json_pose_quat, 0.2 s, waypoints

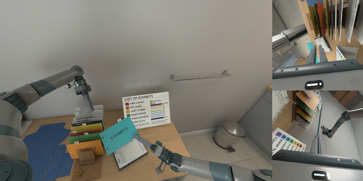R 481 170 234, 16 98 14, -41 -7 91, 1. L 499 487 328, -32 -47 -82, 77 38 -52, 13. Base. Camera 138 34 852, 75 29 -59, 36 -93 0
{"right": {"position": [0.481, 0.170, 0.234], "rotation": [0.213, -0.080, 0.650, 0.725], "gripper": 0.001}, "left": {"position": [0.499, 0.487, 0.328], "rotation": [0.024, -0.472, -0.830, 0.298], "gripper": 0.013}, "base": [0.000, 0.000, 0.000]}

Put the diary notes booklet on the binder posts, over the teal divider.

{"right": {"position": [0.492, 0.140, 0.194], "rotation": [0.154, -0.016, 0.695, 0.702], "gripper": 0.000}, "left": {"position": [0.513, 0.534, 0.303], "rotation": [0.039, -0.486, -0.851, 0.195]}}
